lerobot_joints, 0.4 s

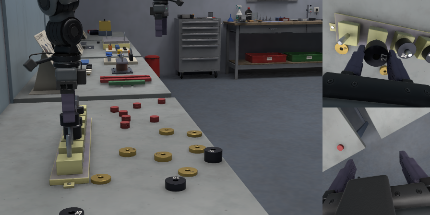R joints -24 117 -13 109 -46 12 117, 348 -535 272, 0 0 -100, 0 -100 0, 94. L joints 79 69 -113 99 -57 -9 -42, 387 434 135, 0 0 -100, 33 -94 0, 47. Torso joints 628. Base. Camera -71 1508 415, 20 -95 -22, -98 -20 -1
{"right_j1.pos": -24.1, "right_j2.pos": 117.3, "right_j3.pos": -12.8, "right_j4.pos": 109.4, "right_j5.pos": -45.7, "right_j6.pos": 11.7, "right_j7.pos": 117.1, "right_grip.pos": 100, "left_j1.pos": 78.6, "left_j2.pos": 69.0, "left_j3.pos": -113.4, "left_j4.pos": 99.2, "left_j5.pos": -56.9, "left_j6.pos": -9.0, "left_j7.pos": -42.1, "left_grip.pos": 50, "t1.pos": 627.8, "forward.pos": 0.0, "left.pos": 0.0, "turn_left.pos": 0.0}

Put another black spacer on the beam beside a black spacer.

{"right_j1.pos": -24.2, "right_j2.pos": 117.2, "right_j3.pos": -12.7, "right_j4.pos": 109.4, "right_j5.pos": -45.7, "right_j6.pos": 11.6, "right_j7.pos": 117.1, "right_grip.pos": 100, "left_j1.pos": 76.8, "left_j2.pos": 66.7, "left_j3.pos": -115.6, "left_j4.pos": 96.3, "left_j5.pos": -52.9, "left_j6.pos": -8.9, "left_j7.pos": -42.7, "left_grip.pos": 39, "t1.pos": 628.3, "forward.pos": 0.0, "left.pos": 0.1, "turn_left.pos": 0.0}
